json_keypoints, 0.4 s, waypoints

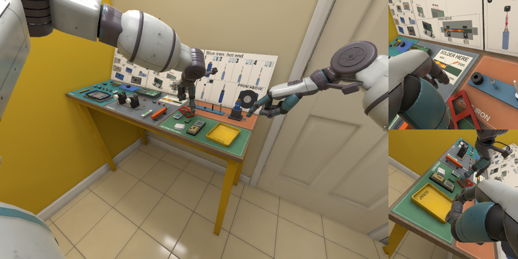R 794 74 105, -1 11 -99, -7 99 11, 0, tips 44 96 117, 40 136 150, 7 50 80. L 804 479 52, 1 2 -100, -43 -90 -2, 85, tips 21 14 152, 22 -129 153, 8 -54 94. Camera 248 49 399, 67 45 -59, 56 -83 0
{"right": {"points": [794.7, 60.7, 224.4, 794.8, 64.3, 104.0, 793.4, 84.1, 106.3], "thumb": [44.5, 96.0, 117.1], "index": [39.7, 136.1, 149.8], "middle": [7.4, 50.1, 80.1]}, "left": {"points": [802.9, 476.4, 172.4, 781.3, 431.2, 51.2, 826.5, 526.4, 53.5], "thumb": [21.4, 13.9, 151.8], "index": [21.7, -129.5, 152.7], "middle": [8.4, -54.2, 93.7]}}

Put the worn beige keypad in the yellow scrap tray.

{"right": {"thumb": [44.6, 96.0, 117.6], "index": [40.1, 135.8, 149.7], "middle": [7.4, 50.1, 80.2]}, "left": {"points": [788.5, 461.9, 171.4, 766.4, 423.8, 50.4, 813.0, 504.7, 52.4], "thumb": [21.4, 4.9, 153.8], "index": [21.7, -118.4, 154.7], "middle": [8.5, -53.9, 93.4]}}
